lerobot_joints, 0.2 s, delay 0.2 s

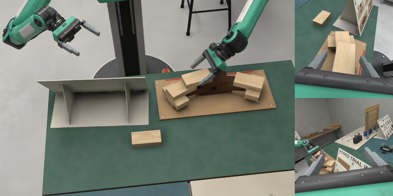R joints 17 42 -6 140 -116 52 4, 506 -163 370, 66 73 -15, 74 -67 -3, 110. L joints 63 71 -82 108 -58 45 -66, 531 267 135, 15 -75 -65, -98 -19 0, 89. Torso joints 671. Base. Camera 1701 -15 1516, -62 3 -79, 12 99 -5
{"right_j1.pos": 17.3, "right_j2.pos": 42.0, "right_j3.pos": -5.9, "right_j4.pos": 139.7, "right_j5.pos": -116.5, "right_j6.pos": 51.9, "right_j7.pos": 4.4, "right_grip.pos": 100, "left_j1.pos": 63.2, "left_j2.pos": 71.3, "left_j3.pos": -82.2, "left_j4.pos": 107.5, "left_j5.pos": -57.9, "left_j6.pos": 44.7, "left_j7.pos": -66.5, "left_grip.pos": 81, "t1.pos": 671.1, "forward.pos": 0.0, "left.pos": 0.0, "turn_left.pos": 0.0}

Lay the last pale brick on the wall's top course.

{"right_j1.pos": 17.3, "right_j2.pos": 42.0, "right_j3.pos": -6.0, "right_j4.pos": 139.7, "right_j5.pos": -116.5, "right_j6.pos": 52.0, "right_j7.pos": 4.4, "right_grip.pos": 100, "left_j1.pos": 67.3, "left_j2.pos": 60.2, "left_j3.pos": -81.0, "left_j4.pos": 100.0, "left_j5.pos": -60.4, "left_j6.pos": 49.3, "left_j7.pos": -62.4, "left_grip.pos": 81, "t1.pos": 671.1, "forward.pos": -0.2, "left.pos": 0.1, "turn_left.pos": 0.0}
